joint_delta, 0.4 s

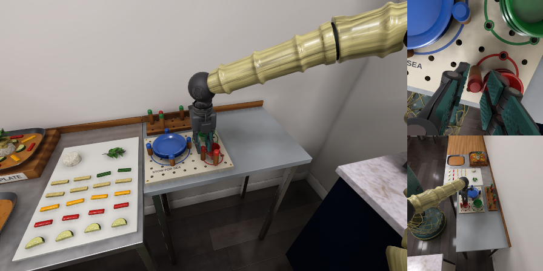R joints 127 27 53 112 -64 -64 58, 662 -41 74, 0 0 -100, 17 -98 0, 27. Torso joints 567. Base. Head -4 39. Camera 136 -7 549, 77 -5 -63, -7 -100 0

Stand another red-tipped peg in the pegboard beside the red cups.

R507500503497508494496500 B500500500
